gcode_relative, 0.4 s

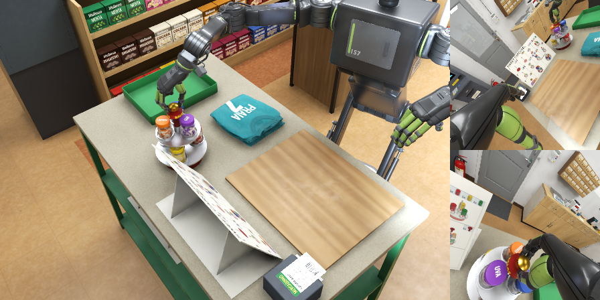R 616 -438 1063, 1 1 -100, 83 -56 0, 24, tips 14 28 124, 24 68 125, 6 66 124, -10 40 64, -21 39 58. L 465 270 1202, -1 0 -100, -77 64 1, 96, tips 15 12 123, 21 -106 124, 4 -106 125, -13 -107 122, -28 -104 102. Base. Camera 1328 368 1955, -53 -44 -73, -60 80 -6

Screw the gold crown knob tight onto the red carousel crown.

T1 G91 G1 X0.4 Y1.5 Z-0.1 A0.2 B0.2 C-38.6 S8.0
T1 M100 (thumb) -1.3 -6.1 2.1
T1 M100 (index) 0.7 2.8 1.2
T1 M100 (middle) 0.1 1.7 1.1
T1 M100 (ring) 0.0 0.0 -2.6
T1 M100 (little) 0.1 0.0 -1.2
T2 G91 G1 X0.6 Y1.3 Z-0.5
